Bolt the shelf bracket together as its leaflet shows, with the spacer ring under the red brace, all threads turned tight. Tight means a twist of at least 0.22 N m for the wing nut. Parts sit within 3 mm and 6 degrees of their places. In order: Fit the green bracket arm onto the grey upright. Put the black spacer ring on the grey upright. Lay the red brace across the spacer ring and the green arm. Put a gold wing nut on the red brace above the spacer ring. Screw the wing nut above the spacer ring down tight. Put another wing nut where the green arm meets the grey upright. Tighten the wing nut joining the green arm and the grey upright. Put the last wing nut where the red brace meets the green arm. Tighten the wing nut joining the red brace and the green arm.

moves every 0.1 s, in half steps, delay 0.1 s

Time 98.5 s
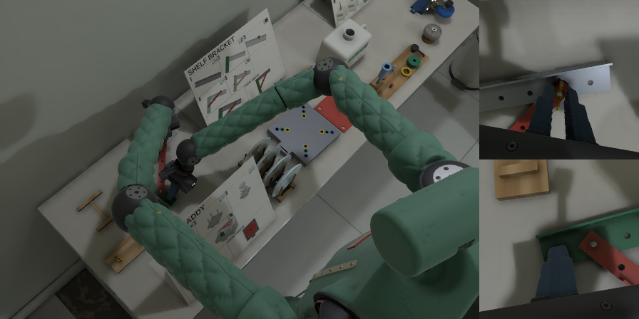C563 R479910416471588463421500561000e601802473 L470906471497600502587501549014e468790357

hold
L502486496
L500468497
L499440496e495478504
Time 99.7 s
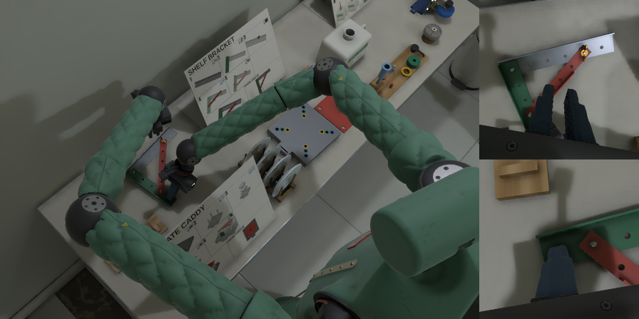C563 R479909416471588463421500561000e601802473 L462872453497600503590501544014e446764336

L462498388499506498500e456498417
L466498387499508498500e461496417
L472500385499512498500e464498414
L478498386499512498500e469500418
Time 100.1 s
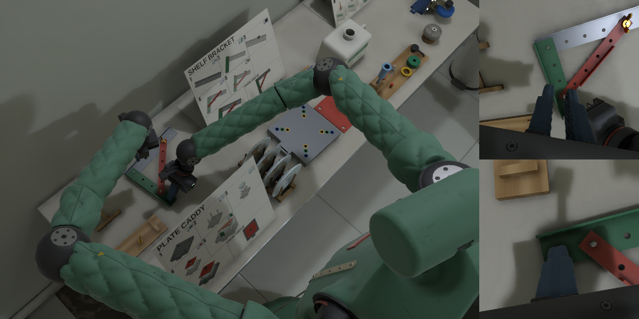C563 R479909415471588463421500561000e601802474 L455872429498600503592501539014e435760315

L482498388497512500500e474500417
L482496385497514500500e476492413
Re487510493 L488500386497514500500e482496415
L488498383497512500500e483498412
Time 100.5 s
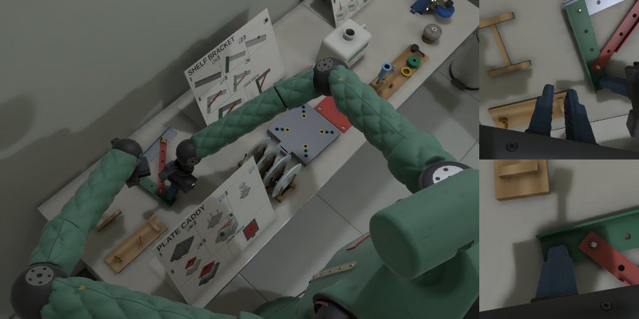C563 R479910415471588463421500561000e601802474 L450873402499600502596501528014e429757294

L495496385499514498500e487498411
L510500389499516498500e491498416
L536504396499518498500e495500431
L547530421497516500500
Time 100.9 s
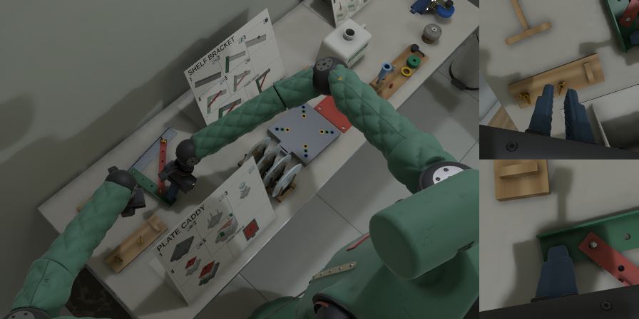C563 R479909415471588463421500561000e601801474 L454874380500600502599500517014e427755274

L536566452497510500500
L521592479
L508600494499502498500e507558538
L503580500
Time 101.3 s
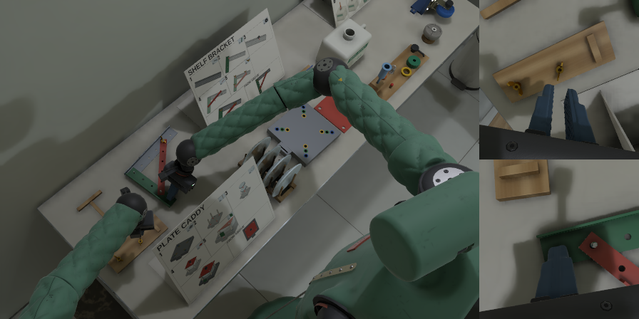C563 R479910415471588463421500561000e601802474 L457890375500600500599500514014e428764275

L504554499
L504526499
hold
hold
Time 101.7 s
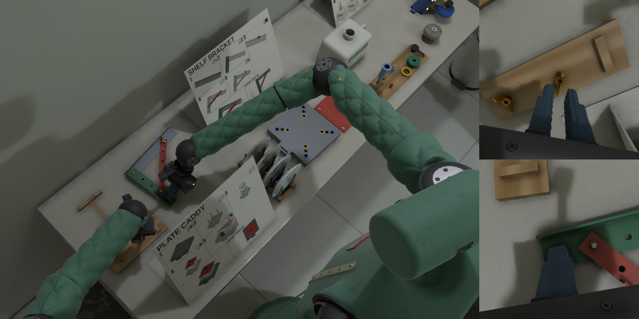C563 R479910415471588463421500561000e601801474 L457898375500600500599500513014e428768277

hold
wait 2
L504498502
hold
L504498502
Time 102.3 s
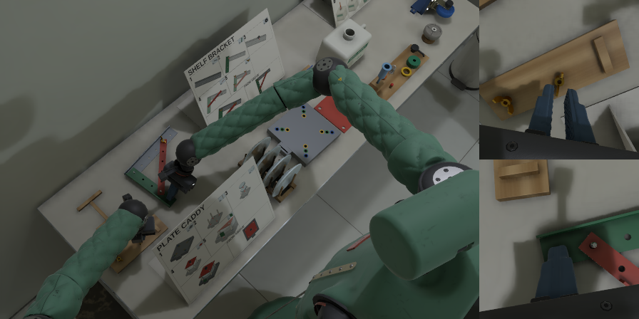C563 R479910415471588463421500561000e601801474 L458898376500600500599500513014e428769277

hold
hold
L502506499498502501500
L502516499498504501500
L504524499500504500500
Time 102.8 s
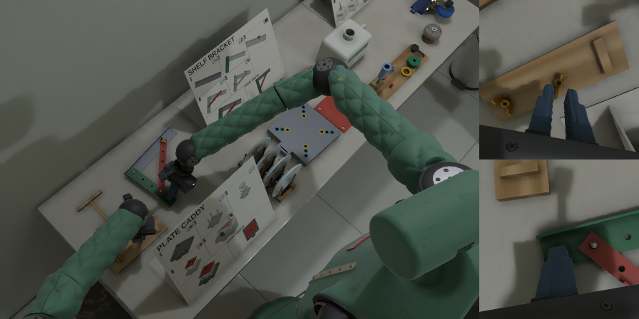C563 R479909415471588463421500561000e601801474 L457900376500600500599500512014e428770278

L503526500
L502522499
L502514499
L503506500
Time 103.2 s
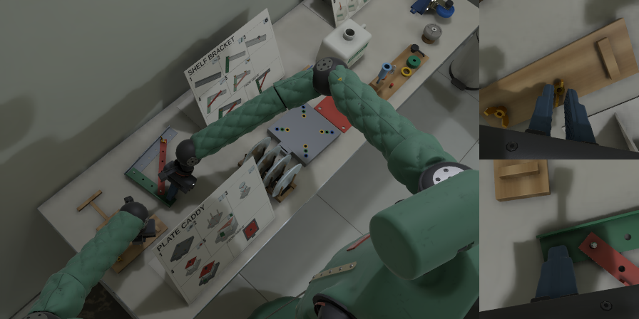C563 R479910415471588463421500561000e601801474 L457905376500600500599500511014e429773279

hold
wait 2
L503496500500500500486
hold
hold
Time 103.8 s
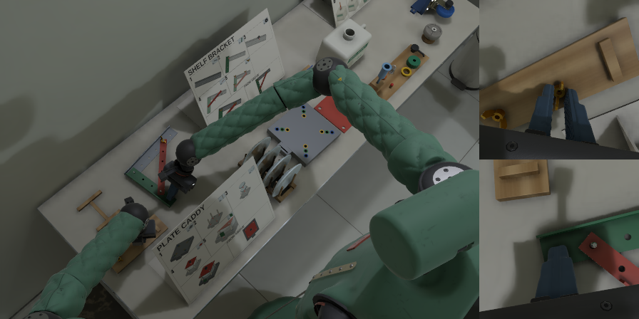C563 R479910415471588463421500561000e601801474 L458906376500600500599500511014e429773280

hold
hold
hold
L503488498
L503472498
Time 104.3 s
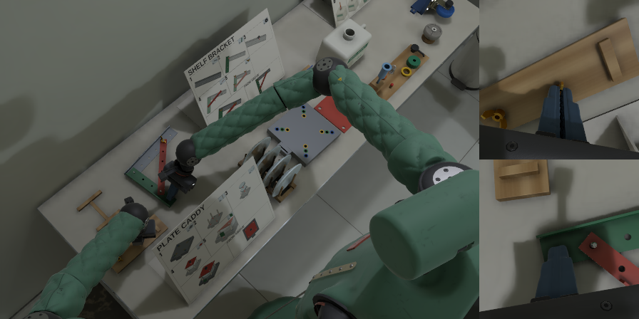C563 R479910415471588463421500561000e601801474 L458905376500600500599500511002e429773279

L494454502501496502500e497478502
L478442504498490501500
L456450511498480501500
L437472520500472500500
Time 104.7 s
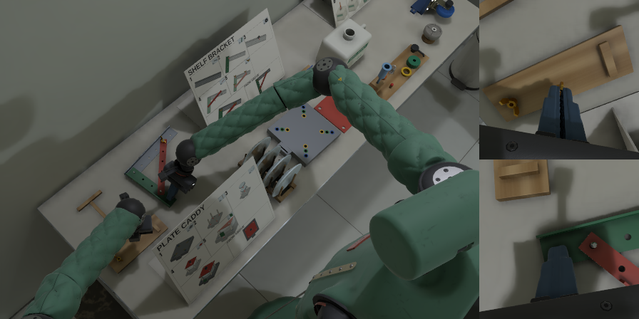C563 R479909415471588463421500561000e601801474 L452895377500600500598500519002e428767276

L436490534500466500500
L451494551500462500500e505514546
L470494566498462501500e509516567
L481492580500464503500e511518577
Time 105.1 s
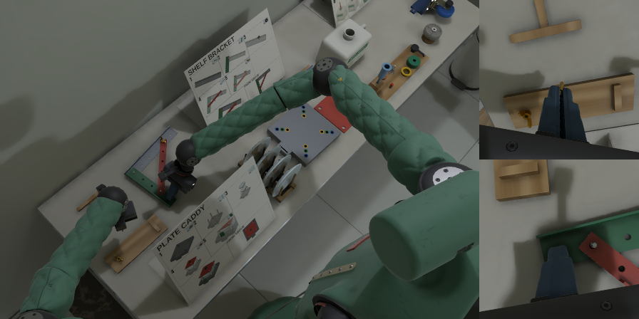C563 R479910415471588463421500561000e601801474 L441894387500600500590500544002e429768283

L489494587501464502500e515524582
L492494587501464502500e519528587
L497494588500466500500e522526591
L504494590500468500500
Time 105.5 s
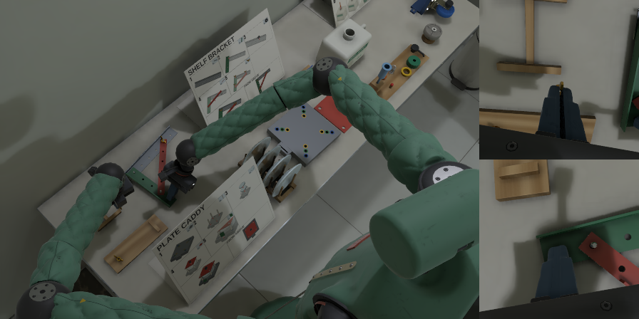C563 R479910415471588463421500561000e601801474 L439894408500600499573500568002e432771298

L513494599501470502500
L524494603501474502500
L529494599501478502500e541528602
L528494589501480502500e542524594
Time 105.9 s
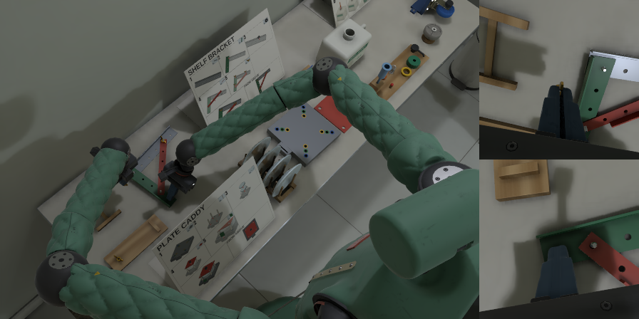C563 R479910415471588463421500561000e601801474 L443893429500600500559500580002e438775316

L525492572501482502500e538522579
L518496547500488500500
L510496525500474500500
L505496506500440500500e515518526
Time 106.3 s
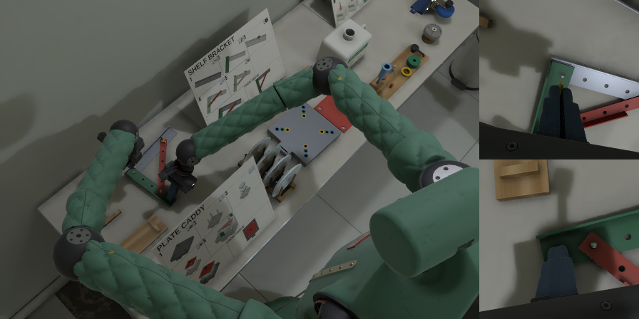C563 R479910415471588462421500561000e601801474 L446893439500600499549500587002e442777326

L502496499501414502500e511514517
L500496497501406502500
L500502497500426500500
L500510497500462500500
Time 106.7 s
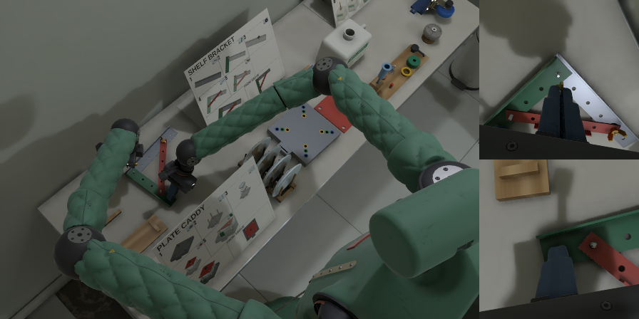C563 R479909415471588463421500561000e601801474 L446893439500600500491500600002e442777326

L502518499e517524525
L503524498
L502524499
L500524497
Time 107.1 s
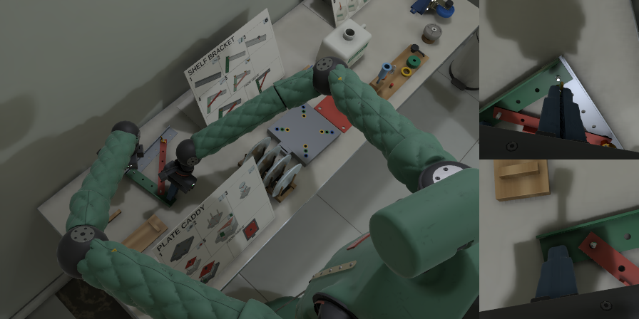C563 R479910415471588462421500561000e601801474 L446898439500600500487500599002e444780327

L502520499
L503518498
L503512498
L502504499
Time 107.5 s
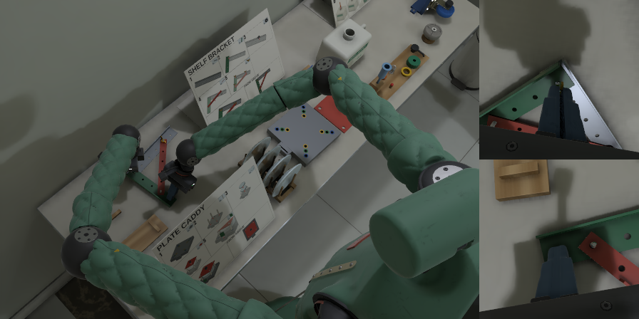C563 R479910415471588463421500561000e601801474 L446903438500600500487500599002e445783328

hold
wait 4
L499496496
hold
hold
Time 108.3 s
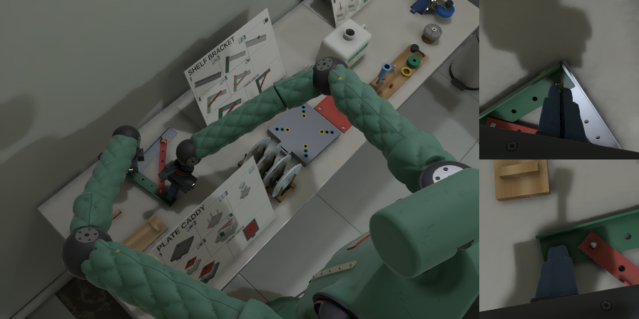C563 R479910415471588463421500561000e601801474 L446903438500600500487500599002e445783328

hold
L503498498
L504500499500498500500
L503500498
hold
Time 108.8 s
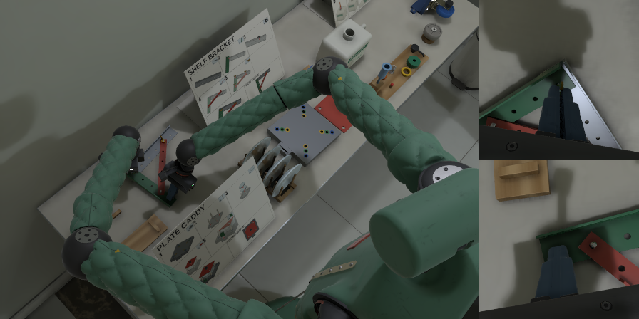C563 R479910415471588463421500561000e601801474 L446903438500600500486500599002e445783328

L502498499
L502498499
L502500499
L500502497
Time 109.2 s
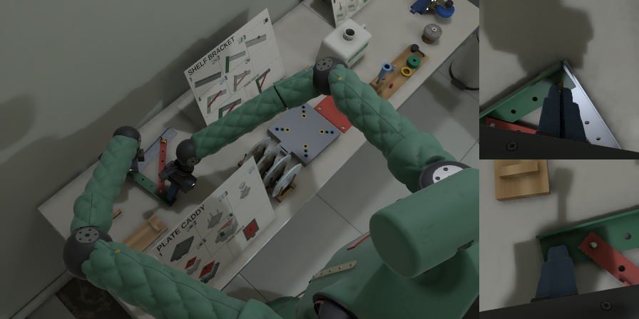C563 R479910415471588463421500561000e601801474 L446904438500600500486500599002e445784328

L503506498
L503508498
L502506499
L502504499
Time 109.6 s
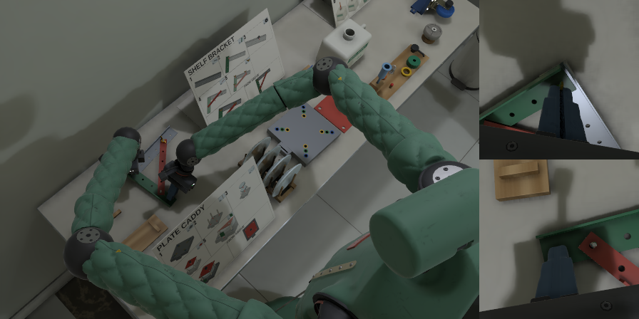C563 R479910415471588463421500561000e601801474 L446906438500600500486500599002e446785328

hold
L503500498
hold
hold
L503500498500546500500e513510520
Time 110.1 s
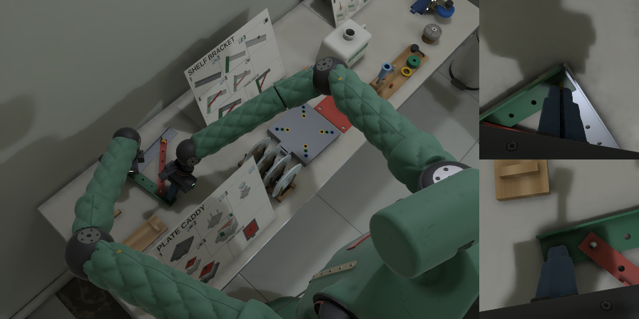C563 R479909415471588463421500561000e601801474 L446906438500600500486500599002e446785328

L503500498500590500500
L503500498500608500500e513514517
L502500496500610500500
L502500496500612500500e512514516
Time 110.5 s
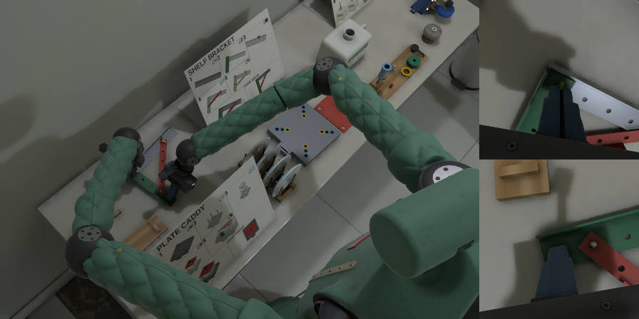C563 R479909415471588462421500561000e601801474 L446906439500600500562500578002e446784329

L502498496500610500500
L502498496501610502500e511514514
L502498496501604502538
L502498496500566500500
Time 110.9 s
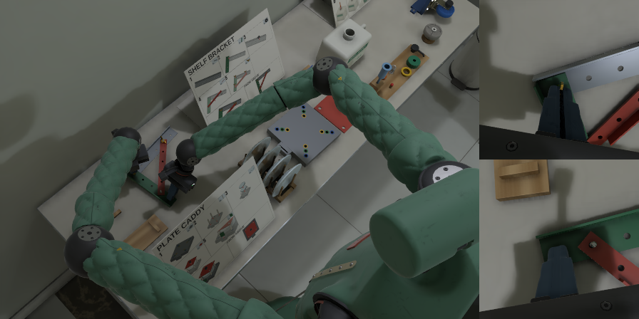C563 R479909415471588462421500561000e601801474 L446906439500600500598500522002e446784329

L500498497500526500500
L500498497
hold
hold
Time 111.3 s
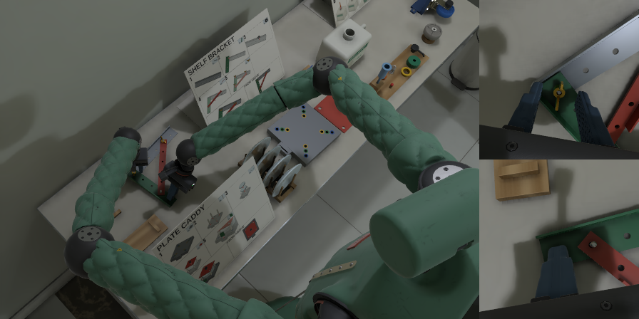C563 R479910415471588463421500561000e601801474 L446906438500600500599500510040e446785329

L500496497500492500500
L500496497500454500500e512512519
L502496499500412500500
L502496499500392500500e512516516
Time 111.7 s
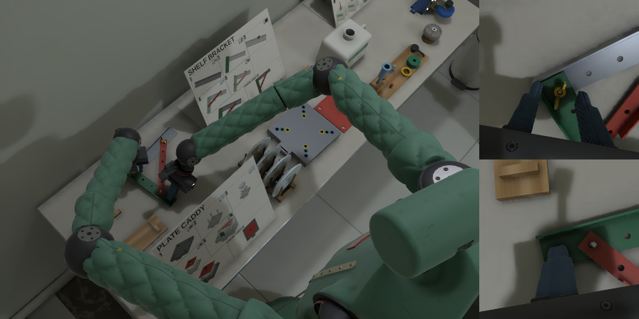C563 R479910415471588463421500561000e601801474 L446906438500600500591500542040e446784329

L500498497500388500500
L502496499501386502500e512516516
L502496499498386501500
L502496499500388500500e513516513
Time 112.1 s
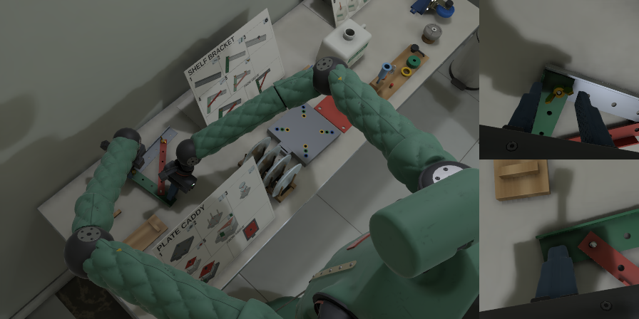C563 R479909415471588463421500561000e601801474 L446906439500600499520501598040e446785329

L502498496500386500500
L500496497500386500500e511516511
L502498499500386500500
L502496499500384500500e513516513
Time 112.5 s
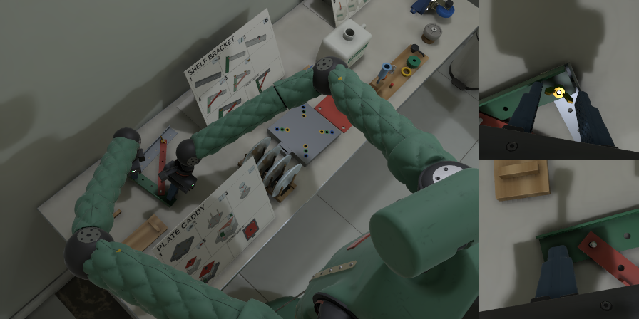C563 R479909415471588463421500561000e601801474 L446906438500600500449500586040e446785328

L503498498500388500500
L502496499500386500500e512516516
L503498498500386500500
L502494499500386500500e511516511
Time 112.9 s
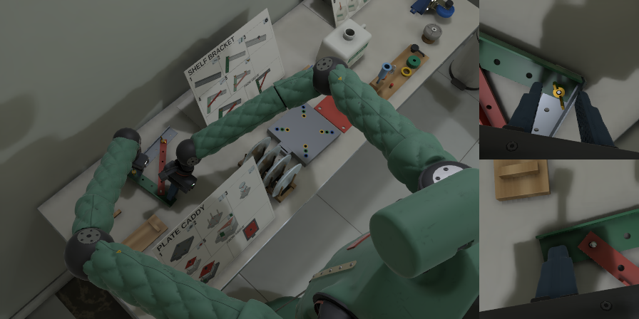C563 R479910415471588463421500561000e601801474 L446906438500600500402500520040e446786328

L500496497500386500500
L502496499500388500500e513516513
L502498499500386500500
L502496499500384500500e512516516
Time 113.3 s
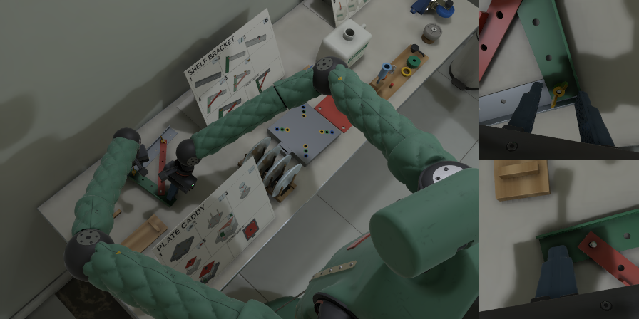C563 R479909415471588463421500561000e601801474 L446906439500600500419500441040e446786328

L500498497500386500500
L502496499500388500500e513516513
L502498496500386500500
L502496499500384500500e513516513
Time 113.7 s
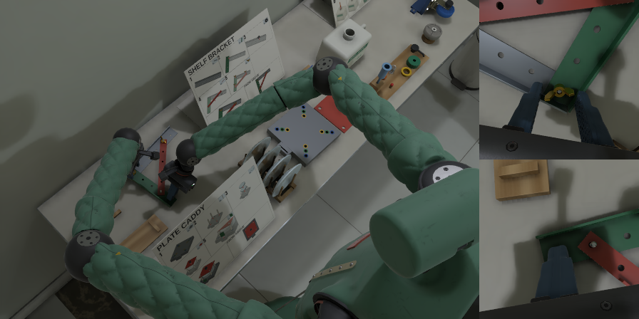C563 R479909415471588463421500561000e601801474 L446906438500600500490500400040e446787327

L500498497500388500500
L500494500500386500500e512516516
L500496497500386500500
L502496499501386502500e513518513
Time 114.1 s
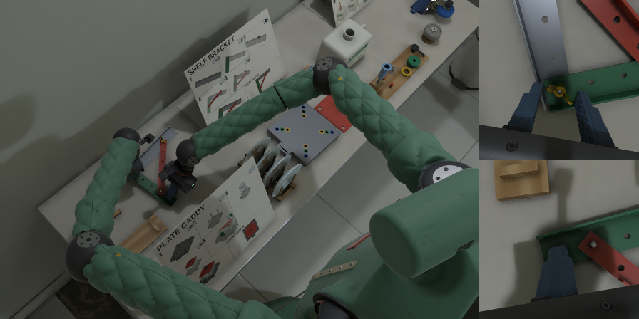C563 R479910415471588463421500561000e601801474 L446906438500600500567500426040e446788327

L503498498500394500500
L502496499500434500500
L500498497500474500500
hold
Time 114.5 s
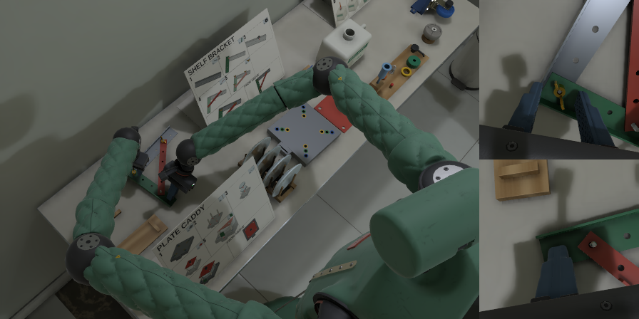C563 R479910415471588463421500561000e601801474 L446906438500600500595500468040e446789326

L502496499500500500460
L502496499
hold
hold
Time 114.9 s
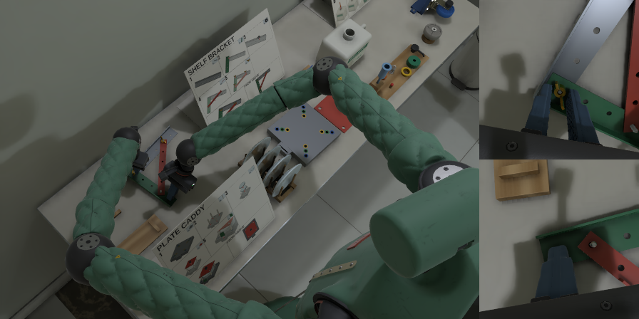C563 R479910415471588463421500561000e601801474 L446906439500600500595500468003e446789326

hold
hold
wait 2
L500498497500546500500e512506519
L500498497500592500500
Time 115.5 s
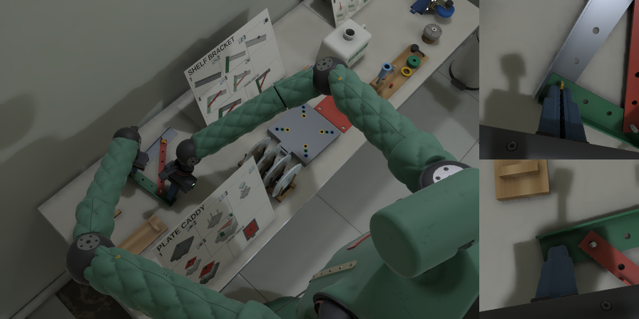C563 R479910415471588463421500561000e601801474 L446906438500600500594500465002e446788327

L500498497501614502500e510504520
L500498497501614502500
L500498497500614500500
L500498497500612500500e512514516
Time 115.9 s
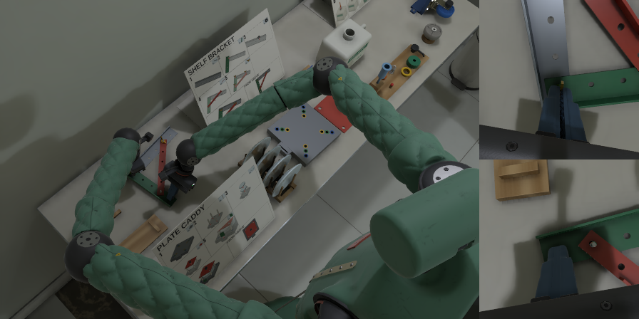C563 R479909415471588463421500561000e601801474 L447906438500600501539501408002e446788327

L502498499500614500500
L502498499500614500500e513508520
L502498499501614502500
L502498499501614502500e512510519
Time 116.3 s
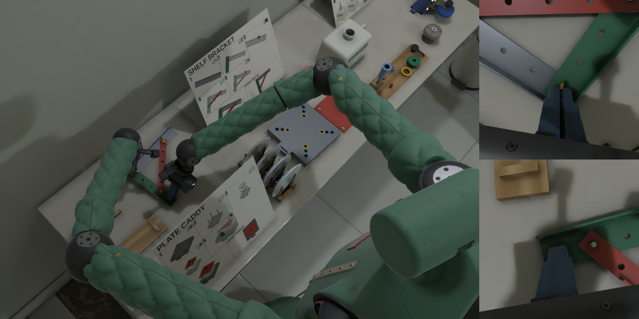C563 R479909415471588463421500561000e601801474 L447906438501600500458501409002e446787327

L502498499500614500500
L502498499500616500500e513510517
L502498499501614502500
L502498499501614502500e512510516
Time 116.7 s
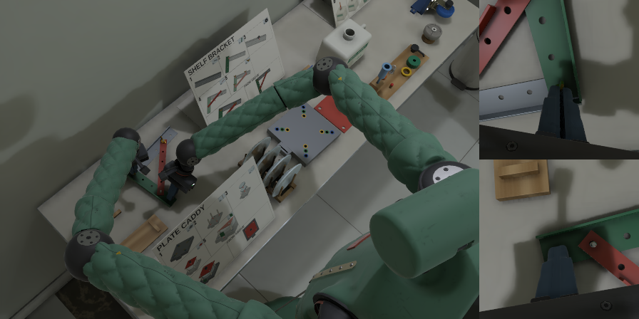C563 R479909415471588463421500561000e601801474 L446906438501600500402500480002e446786328

L502498499500616500500
L502498499500614500500e513512517
L502498499500616500500
L502498499500614500500e513512517
